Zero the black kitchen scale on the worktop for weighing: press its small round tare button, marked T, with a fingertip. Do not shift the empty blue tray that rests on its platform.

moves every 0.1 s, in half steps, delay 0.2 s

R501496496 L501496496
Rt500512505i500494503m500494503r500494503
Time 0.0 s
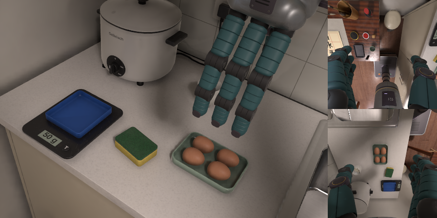C541 R545589377500600500444499417202t500381732i537616735m500616735r463616735e607437310 L405598309500600500556500583202t500620732i537383734m500383734r463383734e473462234

Rt500550516i500470511m500470511r500470511
Rt500602513i500436516m500436516r500436516
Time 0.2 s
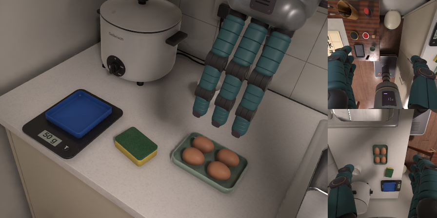C541 R545589377500600499444499417202t500381732i537616735m500616735r463616735e607437310 L405598309500600500556500583202t500620732i537383734m500383734r463383734e473462234

Rt500640489i500418511m500418511r500418511
Rt500636461i500430503m500430503r500430503
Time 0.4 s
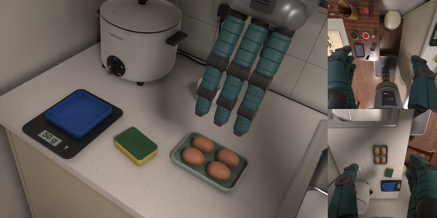C541 R545589377500600499444499417161t500408743i537598742m500598742r463598742e607437310 L405598308500600500556500583202t500620732i537383734m500383734r463383734e473462234

Rt500590460i500461498m500461498r500461498
Rt500537479i500488499m500496500r500488499
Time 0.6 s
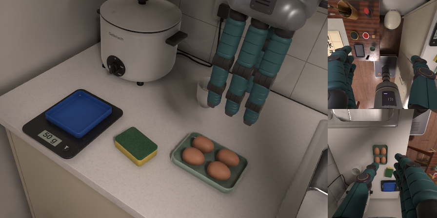C541 R545589377500600499444499417020t500496744i537544751m500544751r463544751e607437310 L405598308500600500556500583202t500620732i537383734m500383734r463383734e473462234

Rt500517489i500498498r500498498
Rt500509492i500492486m500464485r500492486
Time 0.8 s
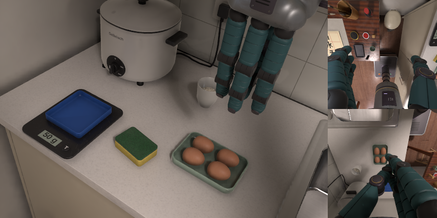C541 R545589377500600499444499417000t500528732i537520750m500547752r463520750e607437310 L405598308500600500556500583202t500620732i537383734m500383734r463383734e473462234

Rt500487499i500490459m500461458r500490459
Rt500473500i500501435m500472430r500501435
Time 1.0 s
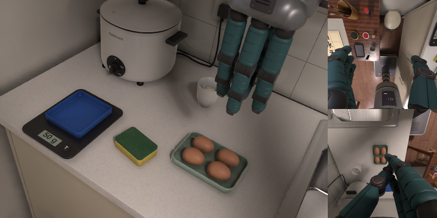C541 R545589377500600499444499417000t500529731i537515745m500547751r463515745e607437310 L405598308500600500556500583202t500620732i537383734m500383734r463383734e473462234

Rt500468503i500510444m500471435r500510444
Rt500467510i500512470m500472445r500512470
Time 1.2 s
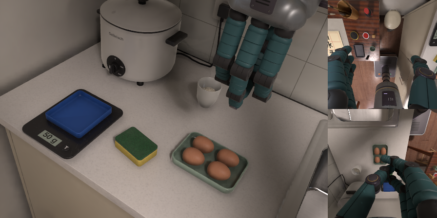C541 R545589377500600499444499417000t500531724i537505719m500547737r463505719e607437310 L405598309500600500556500583202t500620732i537383734m500383734r463383734e473462234

Rt500487503i500508495m500491475r500508495
Rt500496499i500503497m500501492r500503497
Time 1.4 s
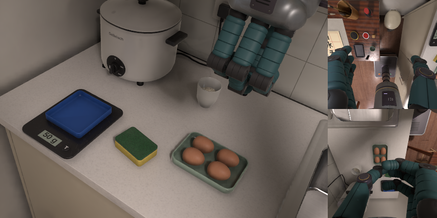C541 R545589377500600499444499417000t500507729i537513679m500522689r463513679e607437310 L405598308500600500556500583202t500620732i537383734m500383734r463383734e473462234

Rt500497500m500500497
R489498498502500500500m500499498
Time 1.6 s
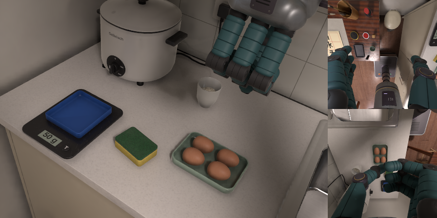C541 R545589377500600499444499417000t500501729i537518677m500521676r463518677e607437310 L405598309500600500556500583202t500620732i537383734m500383734r463383734e473462234

R471500500504500499500t500499502m500499499
R449502501505500497500m500499499
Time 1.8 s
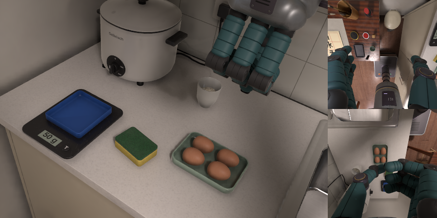C541 R545589377500600500444499417000t500499730i537518674m500520674r463518674e607437310 L405598308500600500556500583202t500620732i537383734m500383734r463383734e473462234

R429506503507500494500t500501501m500499499
R413510504509500494500
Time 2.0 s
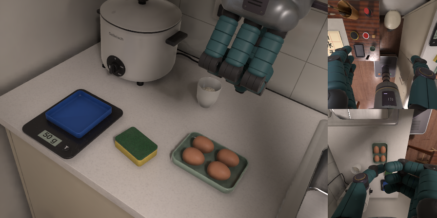C541 R541590377500600501444501417000t500498731i537518674m500520674r463518674e606438311 L405598308500600500556500583202t500620732i537383734m500383734r463383734e473462234

R403512504511500494500t500501500m500499500
R399514505511500496500t500501500m500499500
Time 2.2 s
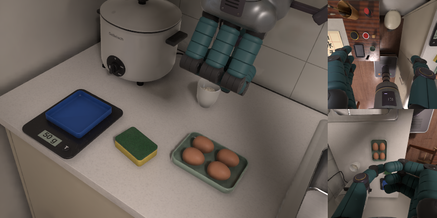C541 R531591378503600504444505417000t500499732i537518674m500519673r463518674e599440316 L405598309500600500556500583202t500620732i537383734m500383734r463383734e473462234

R396516503511500496500t500501500m500499500
R396518503511498496500
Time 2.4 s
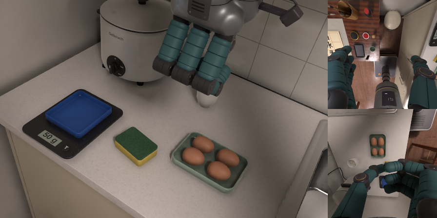C541 R523593379505600506444508417000t500499732i537518674m500519673r463518674e595441318 L405598309500600500556500583202t500620732i537383734m500383734r463383734e473462234

R396520503511498496500
R399522505513498495500
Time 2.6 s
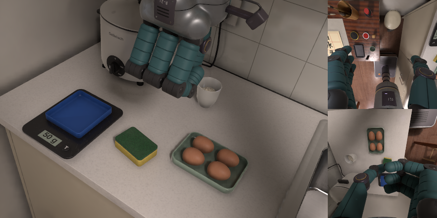C541 R512595380508599509444512418000t500499732i537518674m500518673r463518674e586444323 L405598309500600500556500583202t500620732i537383734m500383734r463383734e473462234

R401524505514500497500 L502498498
R403528504512500498500
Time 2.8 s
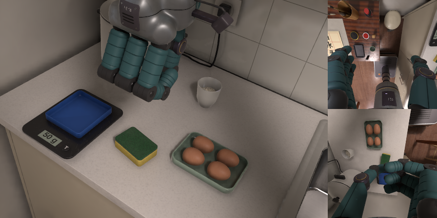C541 R501598381510599512445516418000t500500732i537518674m500518673r463518674e577447326 L405598309500600500556500583202t500620732i537383734m500383734r463383734e473462234

R403534504512498498500
R403538504513498495500
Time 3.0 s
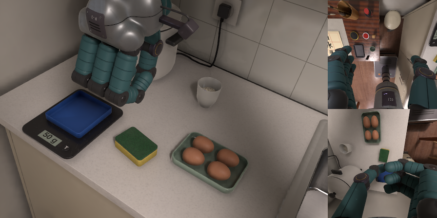C541 R491601382513598516445520419000t500500732i537518674m500518673r463518674e567451328 L405599309500600500556500583202t500620732i537383734m500383734r463383734e473462234

R407542503513498495500
R411548504514498497500
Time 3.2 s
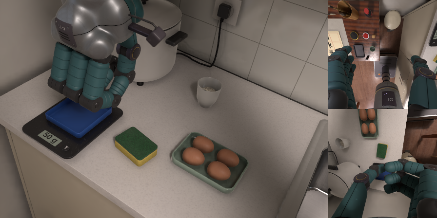C541 R481605383515597519446524420000t500500732i537518674m500518673r463518674e557456330 L405599309500600500556500583202t500620732i537383734m500383734r463383734e473462234

R417556503514498497500
R427558503512498498500
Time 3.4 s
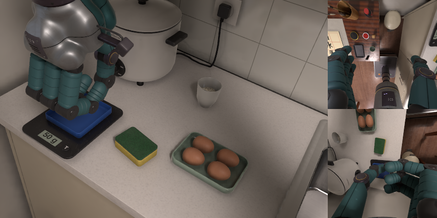C541 R471609383518596522446529421000t500500732i537518674m500518673r463518674e545461331 L405599309500600500556500583202t500620732i537383734m500383734r463383734e473462234

R441556502510498498500
R460548502510498500500 L502496498
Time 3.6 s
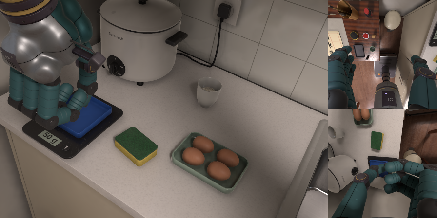C541 R462616384520594526447533422000t500500732i537518674m500518673r463518674e535468331 L405599309500600500556500583202t500620732i537383734m500383734r463383734e473462234

R473538500
R487522499507498503500
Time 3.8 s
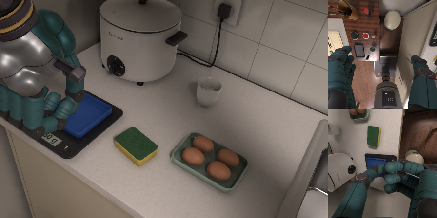C541 R456622385522593528448536422000t500500732i537518674m500518673r463518674e527475330 L405599309500600500556500583202t500620732i537383734m500383734r463383734e473462234

hold
R502496500
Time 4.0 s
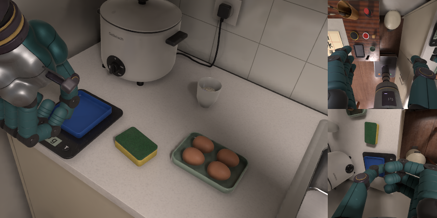C541 R454626385522593530448537423000t500500732i537518674m500518673r463518674e522479329 L405599309500600500556500583202t500620732i537383734m500383734r463383734e473462234

hold
hold
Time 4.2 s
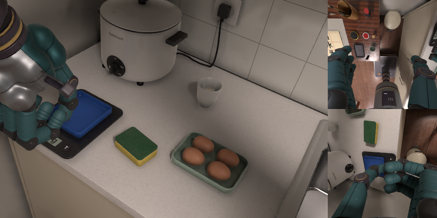C541 R454627385522592532448538424000t500500732i537518674m500518673r463518674e521480329 L405599309500600500556500583202t500620732i537383734m500383734r463383734e473462234

hold
hold
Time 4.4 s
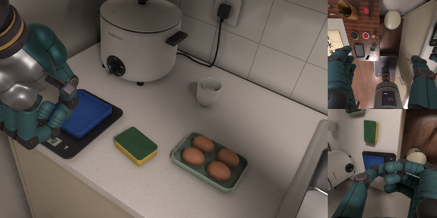C541 R454626385521592532448538423000t500500732i537518674m500518673r463518674e521479329 L405598309500600500556500583202t500620732i537383734m500383734r463383734e473462234

R503494495 L501496496
hold
R502494498
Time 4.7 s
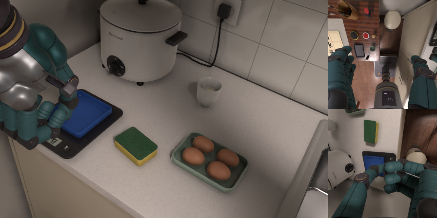C541 R454627385521592532448538423000t500500732i537518674m500518673r463518674e521479329 L405599309500600500556500583202t500620732i537383734m500383734r463383734e473462234

hold
hold
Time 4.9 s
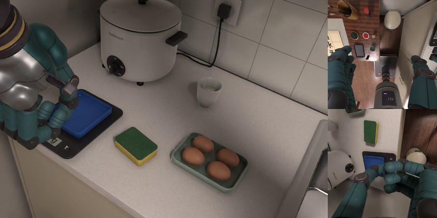C541 R454626385521592532448538423000t500500732i537518674m500518673r463518674e522479329 L405598308500600500556500583202t500620732i537383734m500383734r463383734e473462234

R499520494498498500500
R496542493
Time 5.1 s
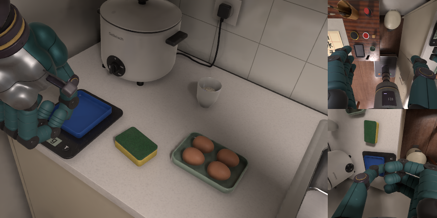C541 R454626385521592532448538423000t500500732i537518674m500518673r463518674e522479329 L405598308500600500556500583202t500620732i537383734m500383734r463383734e473462234

R494566491
R492572491
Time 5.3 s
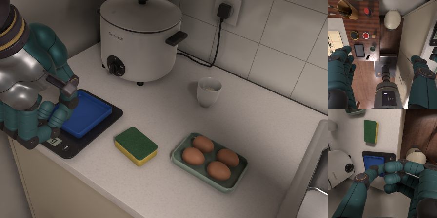C541 R453627385521593531448537423000t500500732i537518674m500518673r463518674e521479329 L405598308500600500556500583202t500620732i537383734m500383734r463383734e473462234

R496564491
R499548494
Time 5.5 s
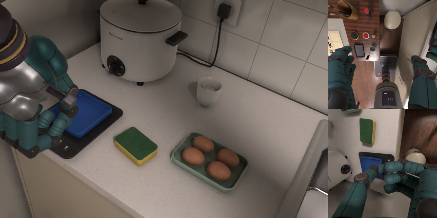C541 R453634384521593531449537423000t500500732i537518674m500518673r463518674e518484330 L405598308500600500556500583202t500620732i537383734m500383734r463383734e473462234

R501532496
R502522498
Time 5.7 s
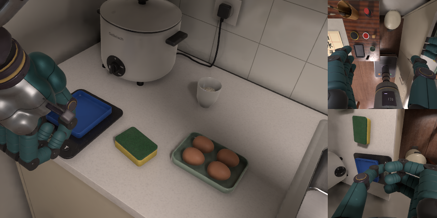C541 R452642383522593531449538423000t500500732i537518674m500518673r463518674e515488330 L404599308500600500556500583202t500620732i537383734m500383734r463383734e473462234

R502518498 L502496500
R502516498
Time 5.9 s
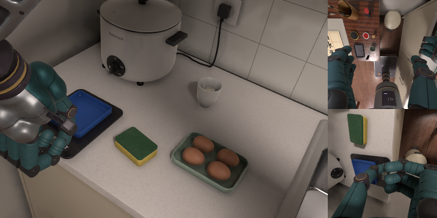C541 R452646383522593531449538423000t500500732i537518674m500518673r463518674e513491330 L405598308500600500556500583202t500620732i537383734m500383734r463383734e473462234

hold
hold
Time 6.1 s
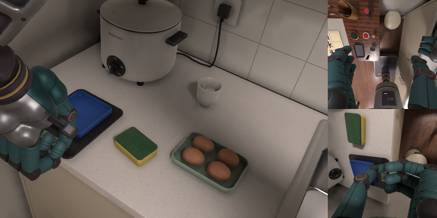C541 R452649383521593531449538423000t500500732i537518674m500518673r463518674e513492331 L405598308500600500556500583202t500620732i537383734m500383734r463383734e473462234

R502504498
R502508498
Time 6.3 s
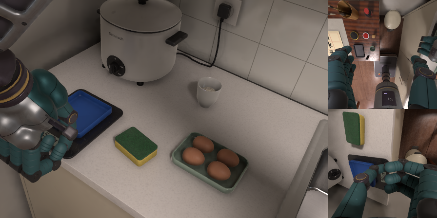C541 R452650383521593531449538423000t500500732i537518674m500518673r463518674e512492331 L405598309500600500556500583202t500620732i537383734m500383734r463383734e473462234

R502510498 L502498498
Rt500501501
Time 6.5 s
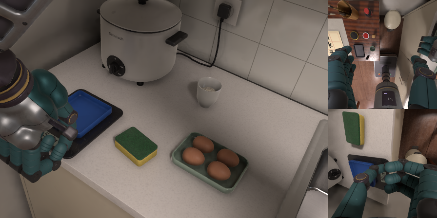C541 R452650383521593531449538423000t500500732i537518674m500518673r463518674e512493331 L405598309500600500556500583202t500620732i537383734m500383734r463383734e473462234

hold
hold
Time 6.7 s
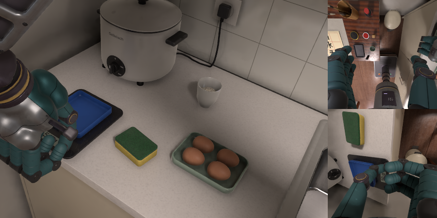C541 R452650383521593531449538423000t500499731i537518674m500518673r463518674e512493331 L405598308500600500556500583202t500620732i537383734m500383734r463383734e473462234

R502488500
R502466500
R504440499 L502496498
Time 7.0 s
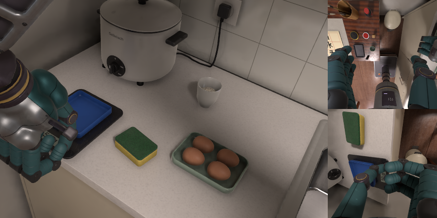C541 R452650383521593531449538423000t500500732i537518674m500518673r463518674e512493331 L405598308500600500556500583202t500620732i537383734m500383734r463383734e473462234

R509422496
R522406495
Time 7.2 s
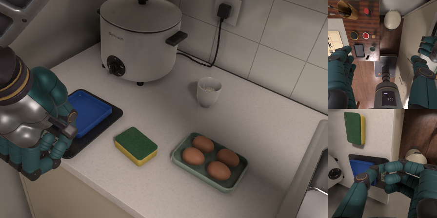C541 R452647383521593531449537423000t500500732i537518674m500518673r463518674e513491330 L404599309501600500556500583202t500620732i537383734m500383734r463383734e473462234

R536398495
R550398496
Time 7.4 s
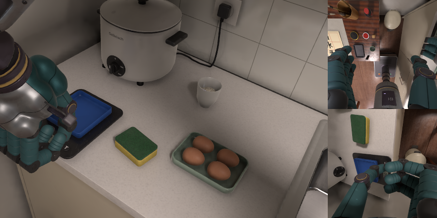C541 R452640383520593531449537423000t500500732i537518674m500518673r463518674e516486330 L405599309501600500556500583202t500620732i537383734m500383734r463383734e473462234

R564408495
R567432496
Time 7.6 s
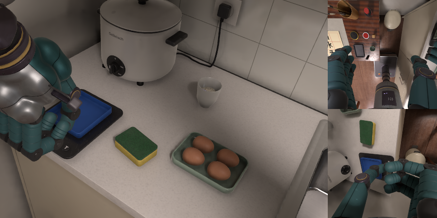C541 R456630383520593532449537422000t500500732i537518674m500518673r463518674e522478328 L405598308501600500556500583202t500620732i537383734m500383734r463383734e473462234

R556454496
R532476497
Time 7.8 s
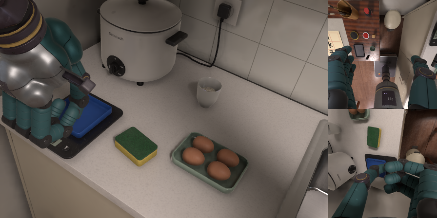C541 R462620382519593532449537422000t500500732i537518674m500518673r463518674e530470327 L405598308501600500556500583202t500620732i537383734m500383734r463383734e473462234

R512490498
hold
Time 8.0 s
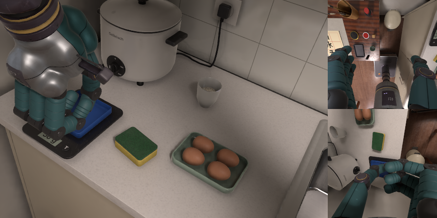C541 R469614382519593532449537422000t500500732i537518674m500518673r463518674e537464326 L405598308501600500556500583202t500620732i537383734m500383734r463383734e473462234

hold
Rt500499500m500500501
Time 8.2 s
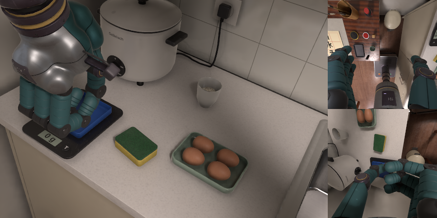C541 R469614382519593531449537422000t500500732i537518674m500518673r463518674e537464326 L405598309500600500556500583202t500620732i537383734m500383734r463383734e473462234

R502496498t500482506i500505517m500505517r500505517
Rt500454512i500531548m500531548r500531548
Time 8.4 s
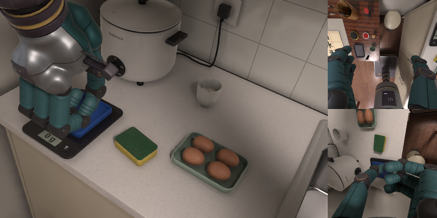C541 R469614382520593531449537422000t500500732i537518674m500518673r463518674e536464327 L405599309500600500556500583202t500620732i537383734m500383734r463383734e473462234

Rt500415508i500572558m500572558r500572558
Rt500402494i500588537m500588537r500588537
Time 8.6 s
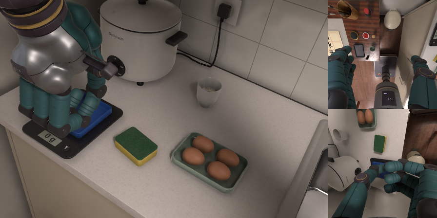C541 R470614382521593531449537423000t500497734i537519679m500519679r463519679e536464327 L405598309500600500556500583202t500620732i537383734m500383734r463383734e473462234

Rt500426488
Rt500457488
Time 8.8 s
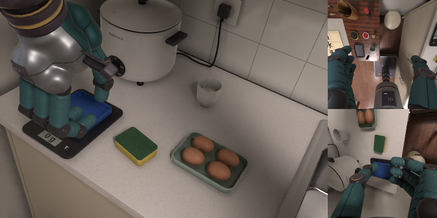C541 R470614382521593531449537423068t500457744i537553724m500553725r463553724e536465327 L405598309500600500556500583202t500620732i537383734m500383734r463383734e473462234

Ri500508498m500508498r500508498
Rt500493497m500503499
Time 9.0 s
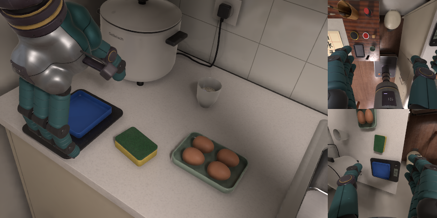C541 R469614382521593531449537423194t500390736i537612736m500612736r463612736e536464327 L405599309500600500556500583202t500620732i537383734m500383734r463383734e473462234

hold
Rt500498499i500501500r500501500
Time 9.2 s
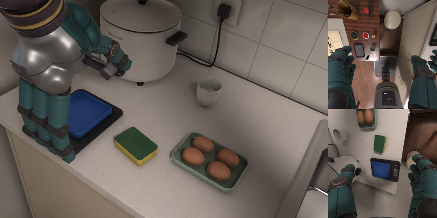C541 R470614382521593531449537423202t500383733i537615735m500615735r463615735e536464327 L405598308500600500556500583202t500620732i537383734m500383734r463383734e473462234

Rt500501500
Rt500501500
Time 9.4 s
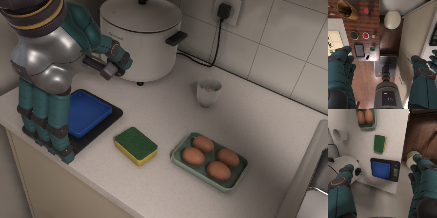C541 R470614382521593531449537423202t500380732i537616734m500616735r463616734e536464327 L405598309500600500556500583202t500620732i537383734m500383734r463383734e473462234

hold
hold
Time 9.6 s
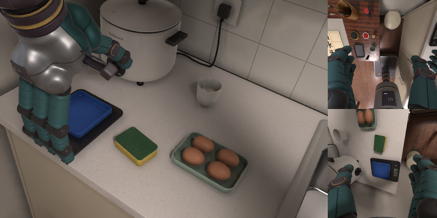C541 R469614382521593531449537423202t500380732i537617734m500616735r463617734e536464327 L405599309500600500556500583202t500620732i537383734m500383734r463383734e473462234

hold
hold
